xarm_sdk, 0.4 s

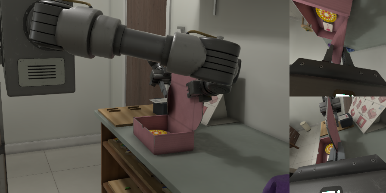R 588 -34 1002, 5 90 -43, 100 -6 -3, 3. L 587 138 970, -8 -78 -62, 100 -7 -3, 27. Camera -58 -1097 1264, 39 90 -22, 92 -39 2
right.set_servo_cartesian([587.6, -34.3, 1001.5, -175.8, -64.8, 82.5])
right.set_gripper_position(21)
left.set_servo_cartesian([587.2, 137.5, 969.8, -176.8, 51.8, 88.6])
left.set_gripper_position(212)

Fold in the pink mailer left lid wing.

right.set_servo_cartesian([587.9, -32.8, 1001.0, -176.0, -64.7, 82.7])
right.set_gripper_position(1)
left.set_servo_cartesian([594.4, 133.5, 967.0, -176.5, 55.0, 88.8])
left.set_gripper_position(0)
